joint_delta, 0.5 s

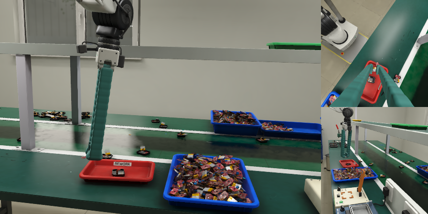R joints 13 5 110 7 70 49, 614 -77 835, -5 13 -99, 90 43 1, 16. Torso joints 94. Camera -214 -412 1136, 97 16 -18, 16 -99 3

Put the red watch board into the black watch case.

R564509494500478638494
